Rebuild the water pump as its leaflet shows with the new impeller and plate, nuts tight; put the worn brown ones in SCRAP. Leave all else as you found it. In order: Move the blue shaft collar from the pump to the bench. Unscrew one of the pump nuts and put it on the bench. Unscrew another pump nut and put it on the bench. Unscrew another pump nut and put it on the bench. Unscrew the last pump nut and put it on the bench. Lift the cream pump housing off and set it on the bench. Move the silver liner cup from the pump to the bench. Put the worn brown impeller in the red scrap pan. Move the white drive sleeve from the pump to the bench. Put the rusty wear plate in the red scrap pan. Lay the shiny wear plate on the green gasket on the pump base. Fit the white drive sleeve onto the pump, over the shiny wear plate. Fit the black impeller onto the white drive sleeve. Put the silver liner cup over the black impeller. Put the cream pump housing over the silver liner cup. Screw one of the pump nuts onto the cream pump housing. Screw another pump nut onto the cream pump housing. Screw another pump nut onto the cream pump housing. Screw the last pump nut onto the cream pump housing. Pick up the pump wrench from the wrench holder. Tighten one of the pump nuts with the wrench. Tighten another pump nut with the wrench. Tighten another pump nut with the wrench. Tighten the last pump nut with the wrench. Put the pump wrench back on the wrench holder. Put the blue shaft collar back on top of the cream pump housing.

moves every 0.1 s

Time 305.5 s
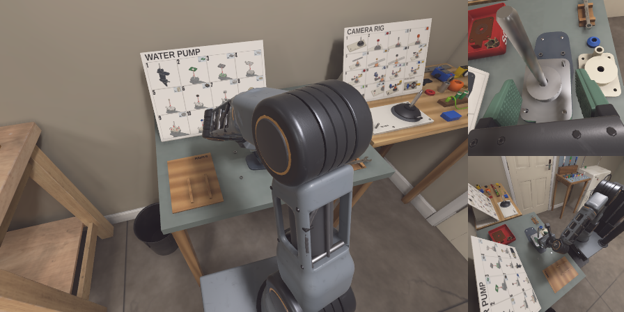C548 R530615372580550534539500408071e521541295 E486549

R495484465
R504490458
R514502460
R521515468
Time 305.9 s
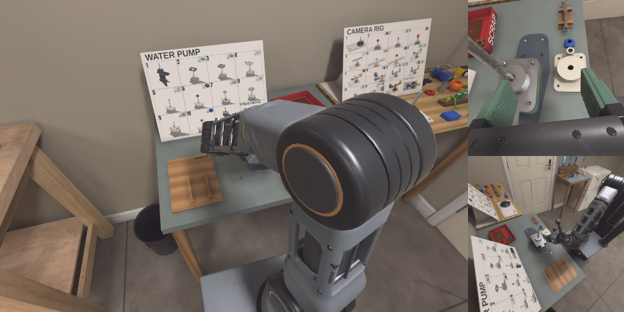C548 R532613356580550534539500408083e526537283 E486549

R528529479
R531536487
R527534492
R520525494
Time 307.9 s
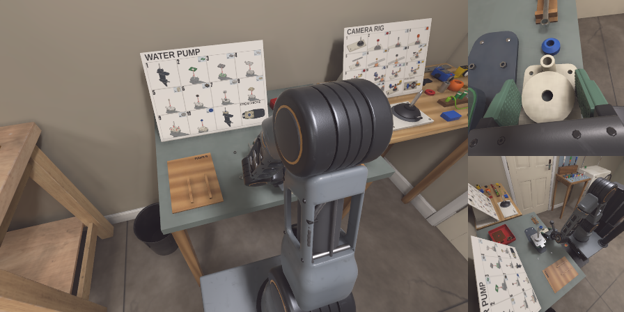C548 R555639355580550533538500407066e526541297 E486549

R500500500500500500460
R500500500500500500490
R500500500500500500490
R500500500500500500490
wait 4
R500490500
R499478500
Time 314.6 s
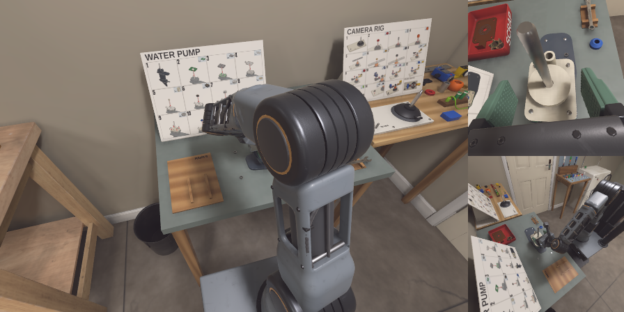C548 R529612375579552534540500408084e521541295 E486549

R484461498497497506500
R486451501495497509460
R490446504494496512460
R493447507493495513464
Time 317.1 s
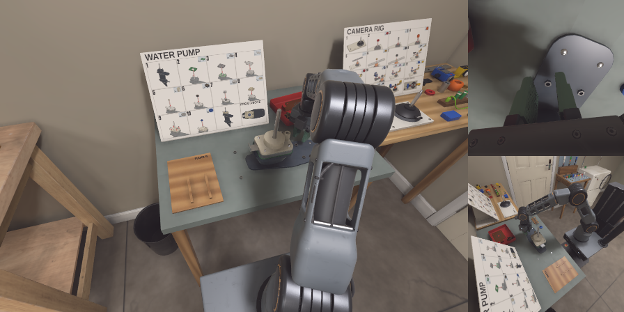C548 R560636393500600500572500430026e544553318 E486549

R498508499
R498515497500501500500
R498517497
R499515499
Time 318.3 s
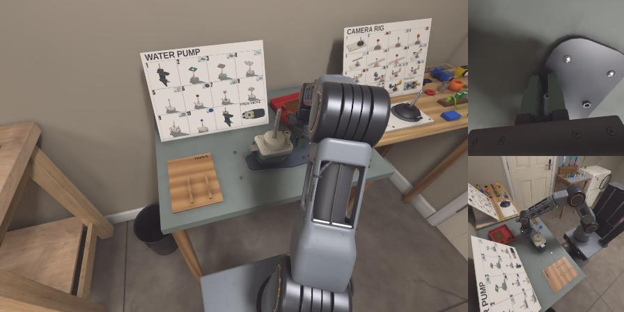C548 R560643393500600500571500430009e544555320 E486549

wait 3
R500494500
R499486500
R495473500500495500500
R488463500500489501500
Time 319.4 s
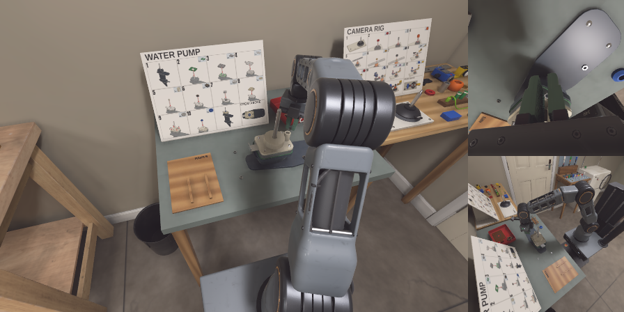C548 R547622392498600498592501461009e539548312 E486549

R480496494500485501500
R486508493500492501500
R493512495
R498510498499499500500
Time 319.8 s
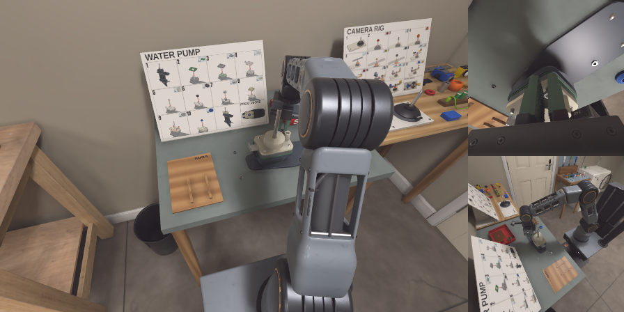C548 R541623389498600498597502475009e537547311 E486549

hold
R500503500500500500500
hold
hold
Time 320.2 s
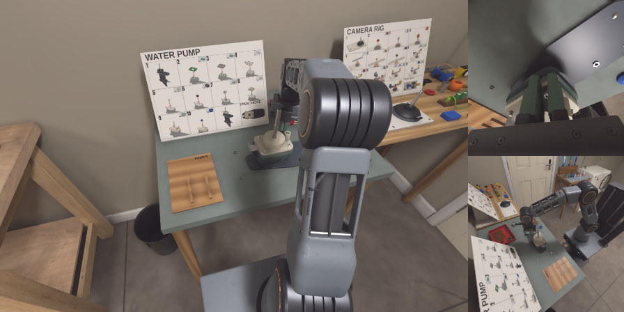C548 R541624389498600497597501476009e537547311 E486549

R503501499500524500500
R506501498499548499500
R506501496499559498500
R505501495498557498500
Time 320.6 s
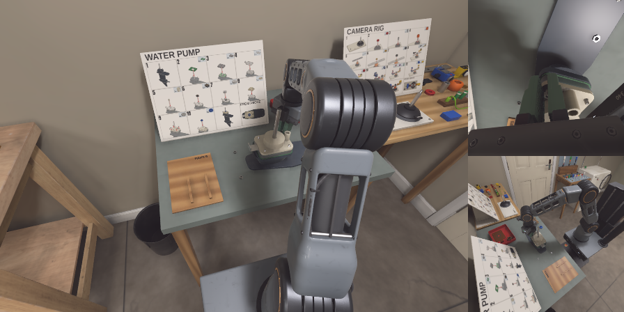C548 R543624388498600498563500422009e537547310 E486549

R503501496499545498500
R502501497499532499500
R501501499499517499500
hold
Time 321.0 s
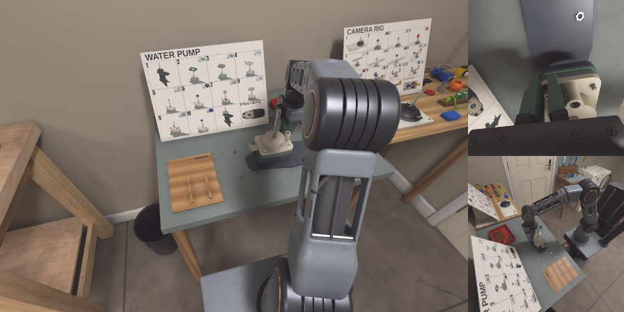C548 R544624387498600497527498404009e538546309 E486549

hold
R500501501500500500500
hold
R500499501
R500498501
hold
hold
R500499501
R500500501
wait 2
R500500501500500500510
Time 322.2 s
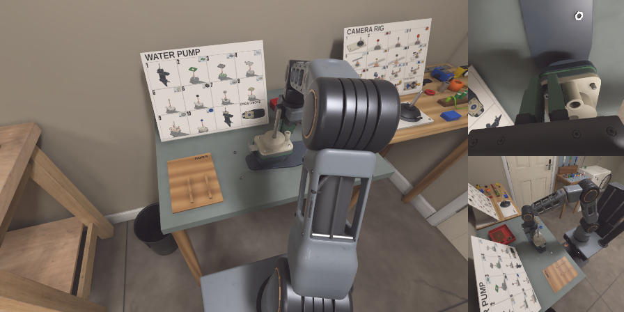C548 R544624387498600497527498404009e537546309 E486549

R500500501500500500506
hold
R500500500500499500500
R500500501501486500500
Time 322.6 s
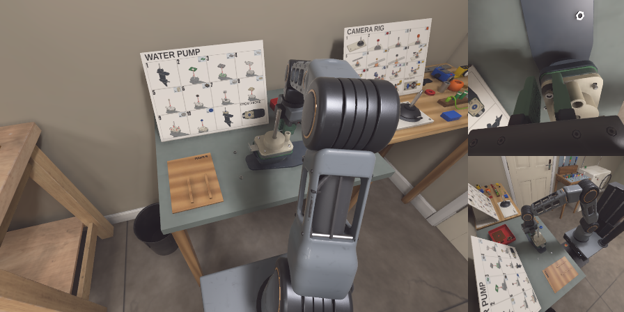C548 R544624387498600497527498404018e538546309 E486549

R498500504501464501500
R496500506501448501500
R495501505501442501500
R495500503501448502500
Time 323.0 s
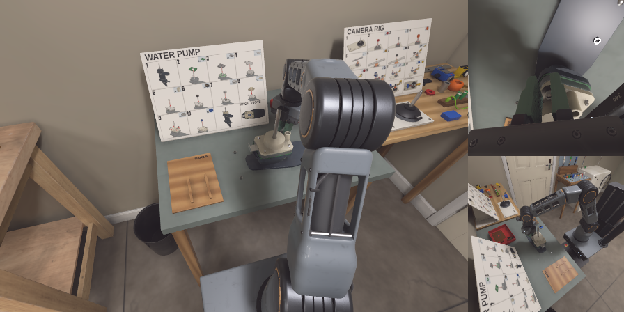C548 R542624389498600497580500440015e537547311 E486549

R496500502501460502500
R497500502501476501485
R499500501501489500500
hold
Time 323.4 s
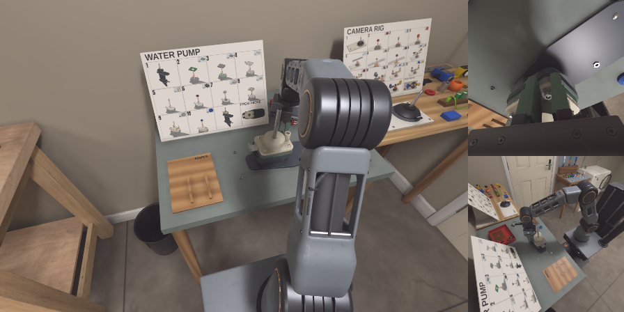C548 R541624389498600497597502476015e537547311 E486549

hold
hold
hold
R501500499499513500500
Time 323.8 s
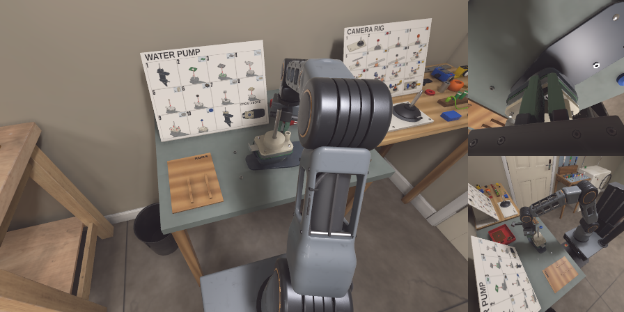C548 R541624389498600498597502476009e537547311 E486549

R504500498499536499500
R505500496499553499500
R505499495499558498500
R504499495498551498500
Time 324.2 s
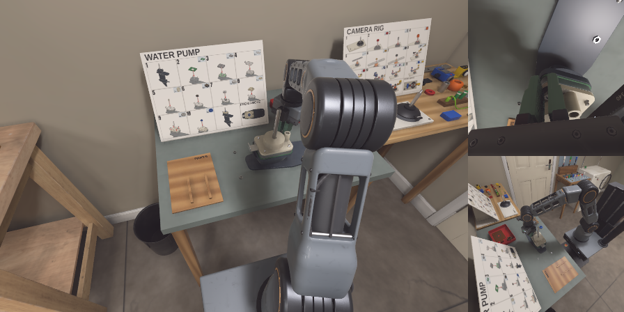C548 R543624388498600498563500422009e537547310 E486549

R502499496498539499500
R501499497499525500510
R500499499500511500506
hold
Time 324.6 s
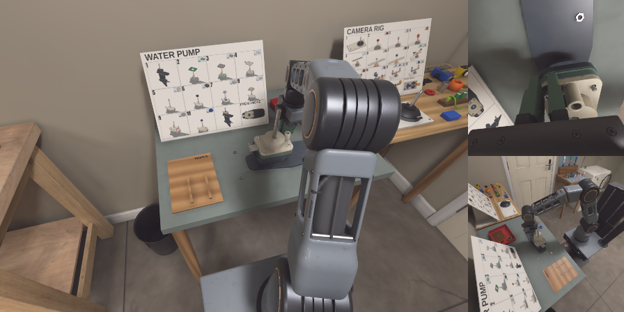C548 R544624387498600498527498404009e538546309 E486549

hold
hold
hold
R499501501500487500500
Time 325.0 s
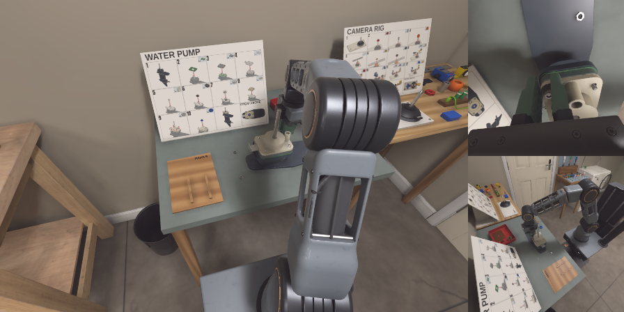C548 R544624387498600498527498404015e537546309 E486549

R498501504500465501500
R496500506501448501500
R495500505501442502500
R495500503501448501500
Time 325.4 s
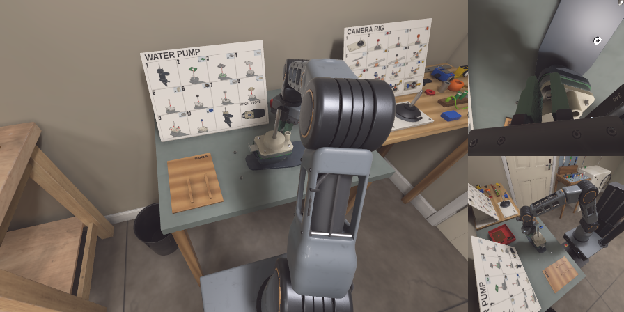C548 R542624389498600497580500439015e537547311 E486549

R496500502501460501500
R497500502501475501485
hold
hold
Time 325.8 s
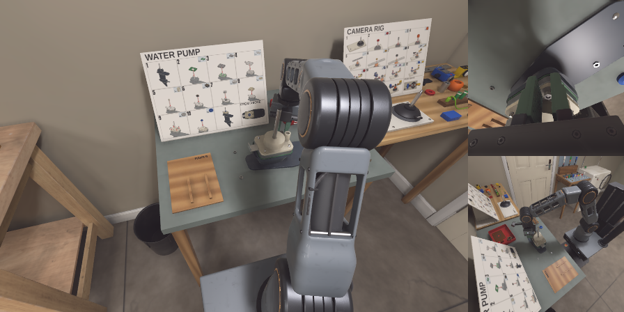C548 R541624389498600497597501476015e537548311 E486549

R500500500500500500500
hold
hold
R502500499500513500500
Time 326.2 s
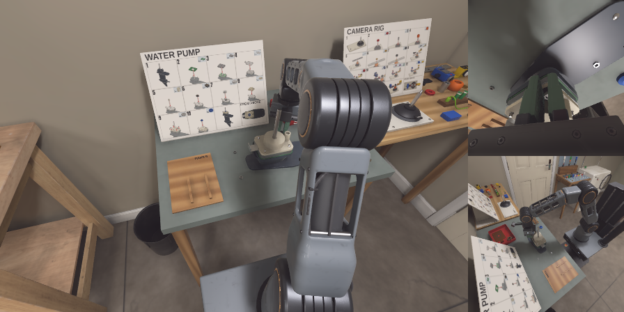C548 R541624389498600497597501476009e537548311 E486549

R504500498499536499500
R506500496499552498500
R505500495499558498500
R504499495499552499500
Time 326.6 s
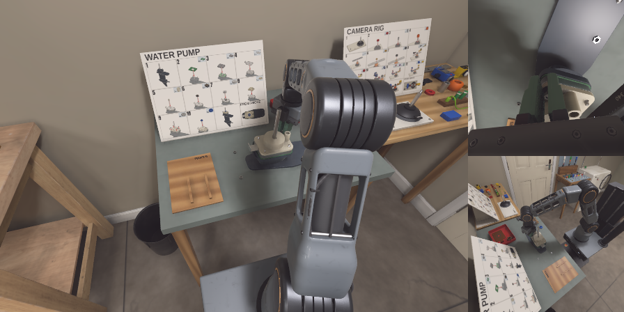C548 R543624388498600498563500422009e537547310 E486549

R502499496498539499500
R501499498499524499510
R500499499499511500506
hold
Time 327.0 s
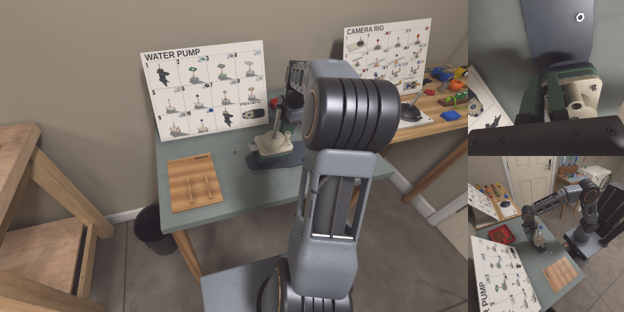C548 R544624387498600498527498404013e538546309 E486549

hold
R499501501500487500500
R498501504501464501500
R496500506501447501500
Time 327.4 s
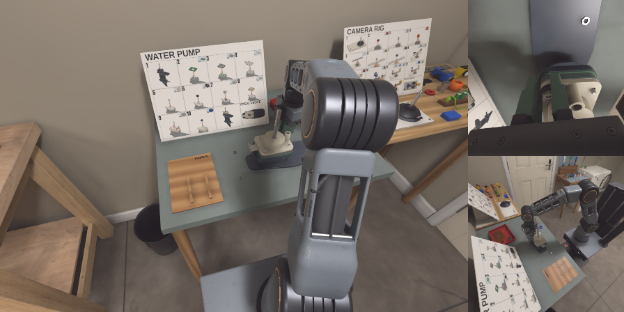C548 R543624387498600497548499412015e537547310 E486549

R495500505502442501500
R495500504502449501500
R496500502501461501500
R497500501500475501485
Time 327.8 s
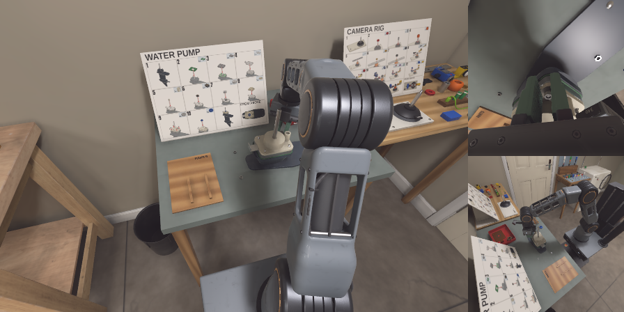C548 R541624389498600497594501466015e537547311 E486549

hold
R500500500500497500500
hold
hold
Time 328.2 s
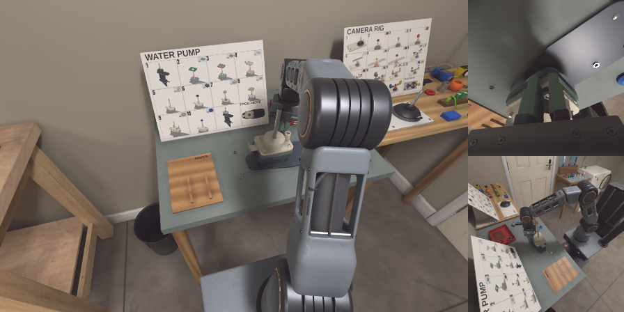C548 R541624389498600497597501476010e537547311 E486549

hold
R502500500500513500500
R504500498499536499500
R506500497499553499500
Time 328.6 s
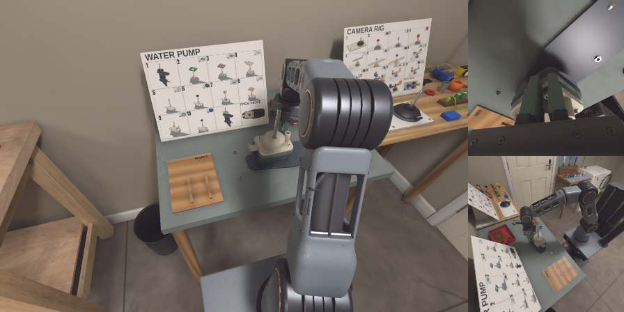C548 R542624389498600497589501454009e537547311 E486549

R505499495499558498500
R504499495499552498500
R502499496498539499500
R501499498499524500510
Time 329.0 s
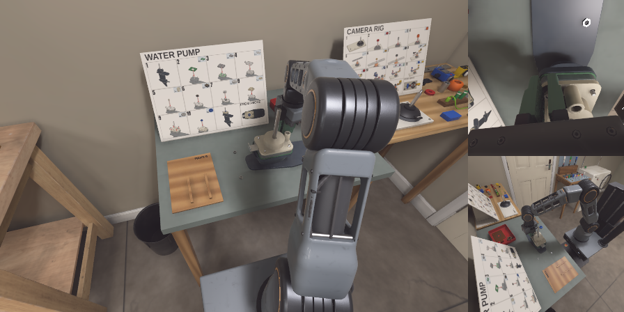C548 R544624387498600498536499407009e537546309 E486549

R500499499499511500506
hold
hold
hold
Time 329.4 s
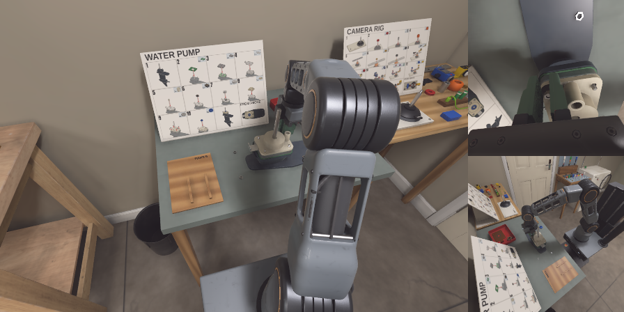C548 R544624387498600497527498404015e537546309 E486549

hold
R500501502500487500500
R498501504501464501500
R496501505502448501500
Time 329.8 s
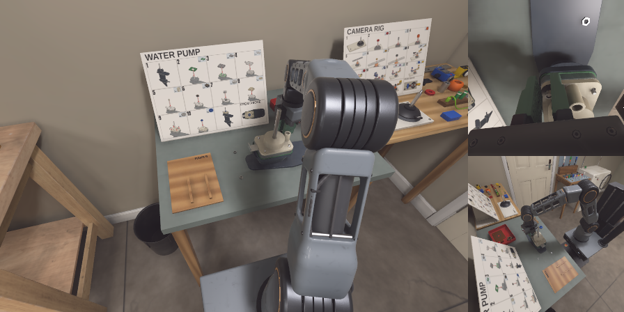C548 R543624387498600497548498412015e537547310 E486549

R495500505502442502500
R495499504501448501500
R496500503501460501500
R497500501501475501485
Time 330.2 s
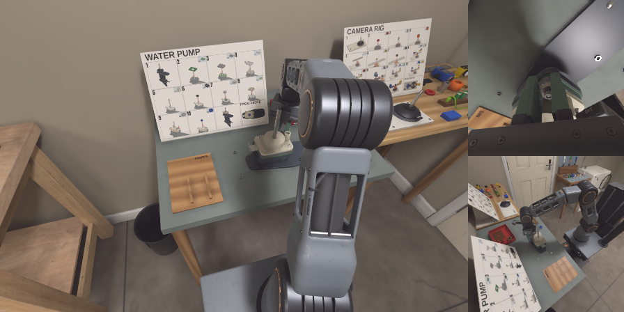C548 R541624389498600497594501467015e537547311 E486549

hold
R500500500500498500500
hold
hold
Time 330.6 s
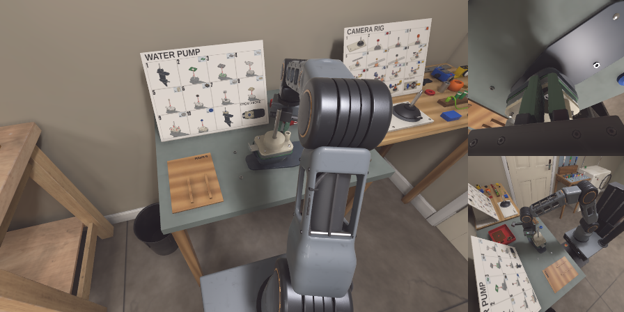C548 R541624389498600497597502476009e537547311 E486549

hold
R502500499500513500500
R504500498499535499500
R505500496498552498500
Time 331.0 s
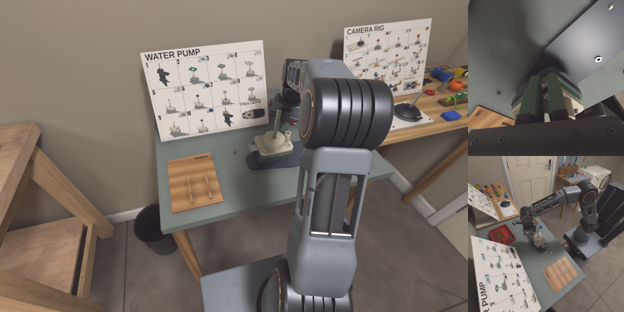C548 R542624389497600498589501454009e537547311 E486549

R505500495498558498500
R504499495499552498500
R502499496499539499500
R501499498499524499500
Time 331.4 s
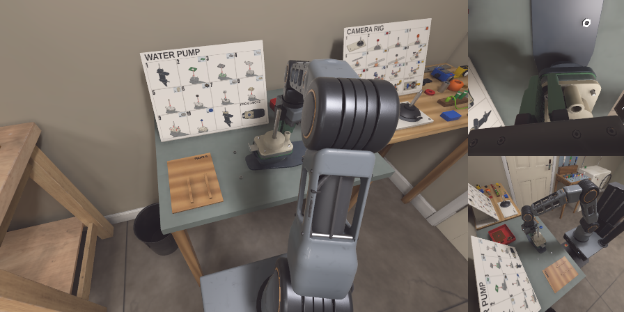C548 R544624387498600498537499407009e537546309 E486549

R500499499499511500500
hold
hold
R500499501500500500510
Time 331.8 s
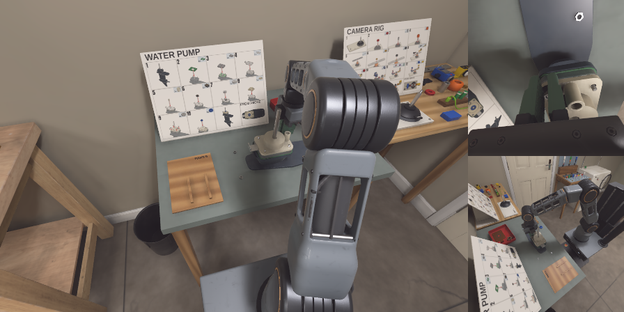C548 R544624387498600497527498404009e537546309 E486549

R500499501500500500506
hold
hold
R499501500500496500500
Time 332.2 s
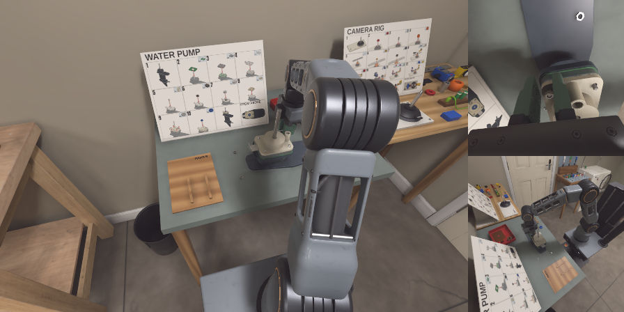C548 R544624387498600497527498404019e537546309 E486549

R498501502501476501500
R497501504501454501500
R497500505501443501500
R496500504501443502500
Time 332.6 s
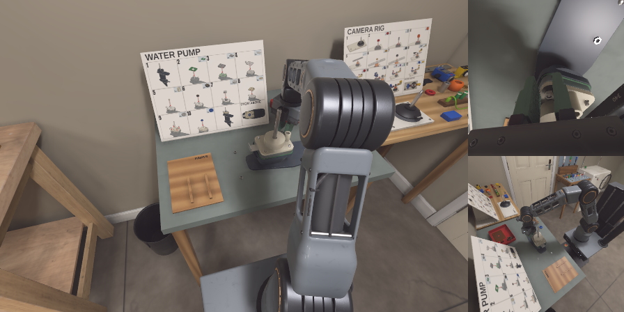C548 R542624389498600497580500440016e537547310 E486549

R496500503501454502500
R496500502501468501485
R498500501501483500500
hold
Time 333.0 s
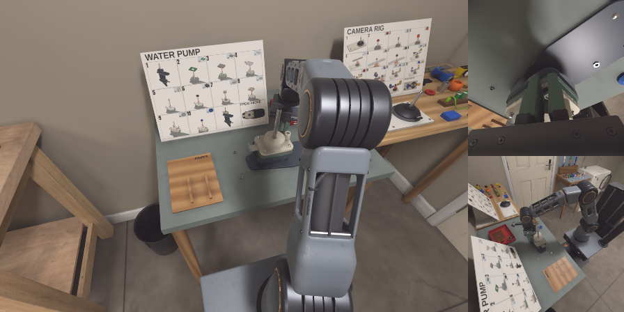C548 R541624389498600497597501476009e537547311 E486549

hold
R501500500500504500500
R503500499499524500500
R505500497499545499500
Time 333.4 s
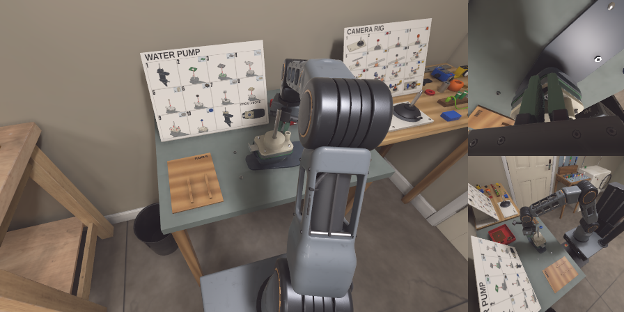C548 R542624389498600497589501454009e537547311 E486549

R506500496499557498500
R505499495499557498500
R503499495498546499500
R502499497499532499510
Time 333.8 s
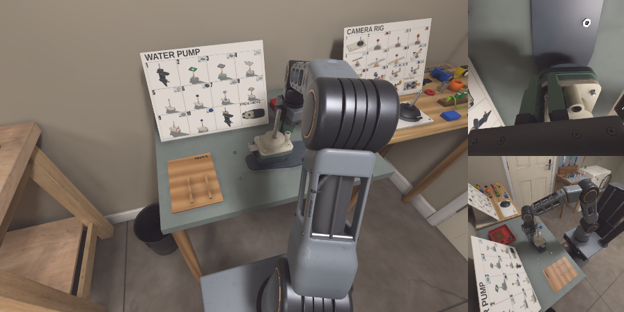C548 R544624387498600498536499407009e537546309 E486549

R500499499499517499506
R500499500
hold
R500500500500496500500
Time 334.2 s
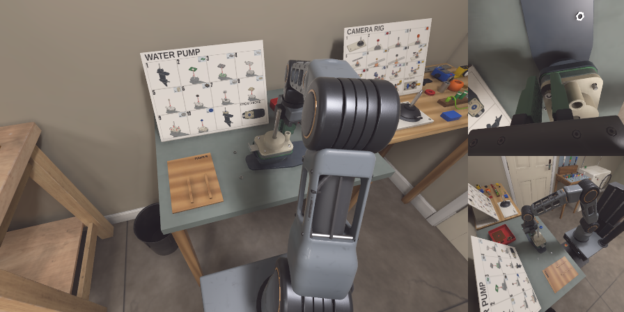C548 R544624387498600497527498404015e537546309 E486549

R499501502500476501500
R497501505501454502500
R495500506501443502500
R495500505501444501500
